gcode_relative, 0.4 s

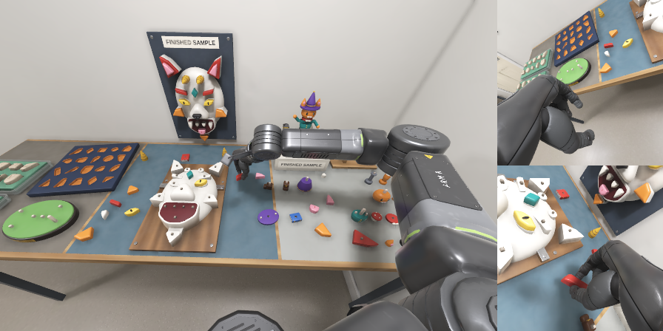R 504 -165 105, 0 0 -100, 98 18 0, 1, tips 15 36 124, 16 60 125, 6 45 63, -10 43 56, -22 42 51. L 273 419 225, 0 0 -100, -100 0 0, 24, tips 15 -20 124, 15 -74 125, 6 -44 74, -10 -40 66, -21 -39 59. Base. Camera 89 -29 550, 69 -27 -68, -35 -94 1

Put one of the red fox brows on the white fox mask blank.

T1 G91 G1 X49.9 Y80.8 Z13.4 A-0.1 B-0.3 C-13.7 S0.0
T2 G91 G1 X0.7 Y1.2 Z-0.7 A-0.1 B0.1 C0.0 S24.5
